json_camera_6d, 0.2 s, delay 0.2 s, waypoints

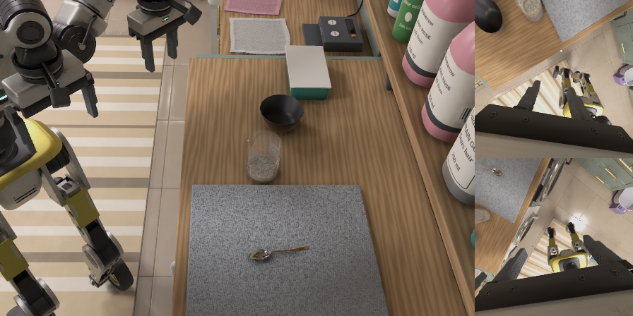R -293 -52 827, -3 65 76, -69 54 -48, 110. L -160 -209 1040, -4 66 75, -67 54 -51, 52. Camera 978, 3 -65 -76
{"right": {"position": [-0.293, -0.052, 0.827], "rotation": [0.720, 0.543, -0.432, -0.693, 0.535, -0.483], "gripper": 0.110}, "left": {"position": [-0.160, -0.209, 1.040], "rotation": [0.742, 0.519, -0.424, -0.669, 0.539, -0.512], "gripper": 0.052}}

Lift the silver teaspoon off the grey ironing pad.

{"right": {"position": [-0.293, -0.052, 0.827], "rotation": [0.720, 0.543, -0.431, -0.693, 0.535, -0.484], "gripper": 0.110}, "left": {"position": [-0.109, -0.170, 1.069], "rotation": [0.990, 0.117, -0.079, -0.122, 0.425, -0.897], "gripper": 0.032}}
